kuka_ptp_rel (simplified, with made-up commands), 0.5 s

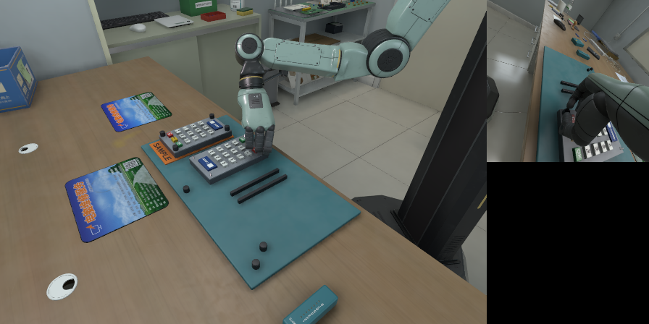R joints 8 18 80 37 -102 -93, 556 47 38, 0 -1 -100, -2 100 -1, 3, tips 22 40 129, 24 72 131, 8 52 89, -14 49 79. Torso joints 670. Base. Camera 656 705 522, -6 -78 -62, -100 9 -2

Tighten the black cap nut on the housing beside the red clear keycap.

PTP_REL {A1 -0.08, A2 -12.15, A3 16.26, A4 -6.01, A5 19.68, A6 34.90}
GRIP(0.6)
SET_thumb({thumb_x 0.4, thumb_y 1.5, thumb_z -1.5})
SET_index({index_x 0.2, index_y -2.8, index_z -1.7})
SET_middle({middle_x 0.0, middle_y -0.1, middle_z -2.7})
SET_ring({ring_x 0.0, ring_y -0.2, ring_z -2.4})
